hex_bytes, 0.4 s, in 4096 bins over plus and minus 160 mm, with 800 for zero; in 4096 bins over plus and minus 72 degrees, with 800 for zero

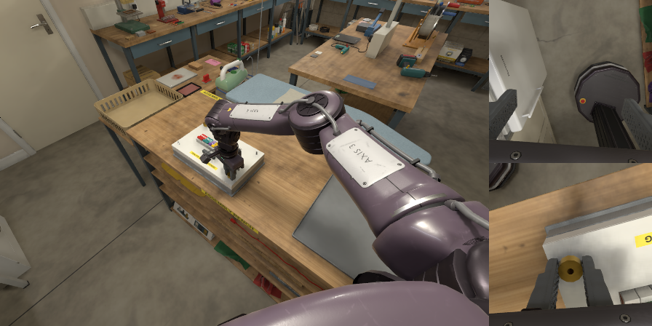R -53 637 498, 0 100 0, -64 0 76, 23. L -511 378 62, 0 100 0, 84 0 55, 110. Base. Head -21 49. Camera 1598, 0 75 66, 100 0 0

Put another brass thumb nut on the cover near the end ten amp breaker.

803802882804800839FFF800800800800800800000800800800800800
